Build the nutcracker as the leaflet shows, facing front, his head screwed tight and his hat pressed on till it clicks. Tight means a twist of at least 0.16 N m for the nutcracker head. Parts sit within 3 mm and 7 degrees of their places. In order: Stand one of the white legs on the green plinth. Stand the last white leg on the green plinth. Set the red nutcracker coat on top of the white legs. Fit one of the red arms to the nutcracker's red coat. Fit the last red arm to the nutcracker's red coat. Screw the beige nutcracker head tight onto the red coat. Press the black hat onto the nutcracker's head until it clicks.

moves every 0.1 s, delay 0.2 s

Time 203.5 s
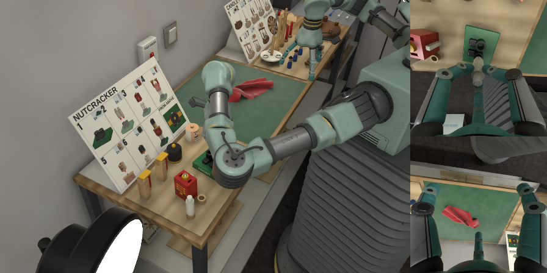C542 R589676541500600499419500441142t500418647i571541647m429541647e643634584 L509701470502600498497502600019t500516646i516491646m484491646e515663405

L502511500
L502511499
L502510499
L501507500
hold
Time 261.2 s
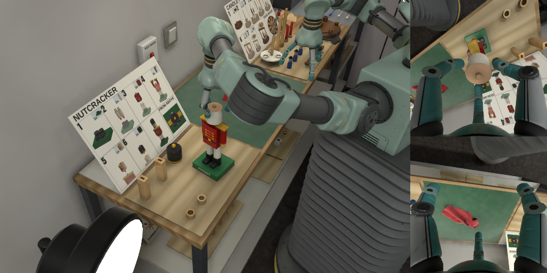C542 R589676541500600499419500441142t500418647i571541647m429541647e643634584 L506670472500600500466500406060t500538646i533481647m467481646e525614404

L502499499500441500500
L502498499500461500500
hold
L502498500500492500500
hold
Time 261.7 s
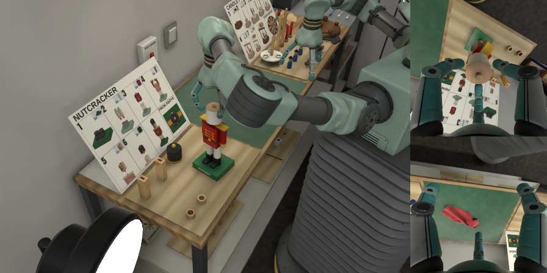C542 R589676541500600499419500441142t500418647i571541647m429541647e643634584 L505670472500600499546500411060t500538646i533481647m467481646e524615404

hold
hold
Lt500492500i493504500m507504500
Lt500489500i490506500m510506500
Lt500489500i490506500m510506500
Lt500498500i496502499m504502499
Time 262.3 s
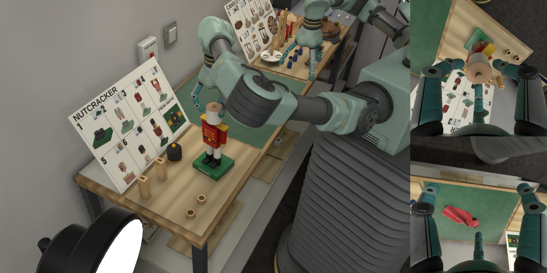C542 R589676541500600499419500441142t500418647i571541647m429541647e643634584 L506670472500600499550500413052t500533646i530483647m470483646e524615405

Lt500493497i489506495m511506495
Lt500486494i482511491m518511491
L501500499t500485494i481511491m519511491
L501501499501500501500
L502501499501507501500
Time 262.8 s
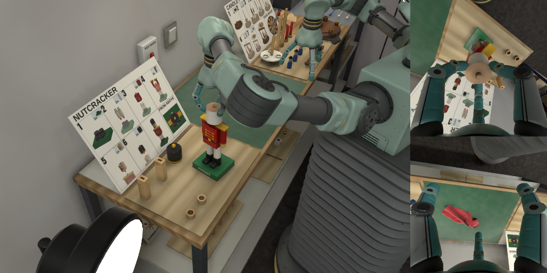C542 R589676541500600499419500441142t500418647i571541647m429541647e643634584 L505670472500600499550499413044t500530646i526485646m474485646e524615405

L502501500501520500500
L501501500500538500500
L501501500500555500500e499500502
L501501500500567500500
L501501499500573500500
